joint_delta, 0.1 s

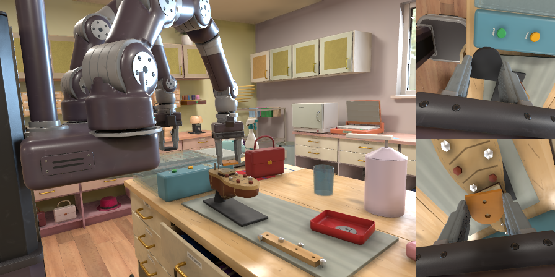R joints -28 32 36 75 -1 37 -41, 448 18 978, 1 -1 -100, -94 35 -1, 51. L joints 9 16 23 125 -1 17 -103, 338 233 1012, -1 0 -100, 100 -8 -1, 42. Torso joints 809. Base. Camera -96 -712 1178, 53 83 -14, 84 -54 -5

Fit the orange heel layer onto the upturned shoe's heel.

R457539475456510526445490 L500500500500502500498490 B500500500
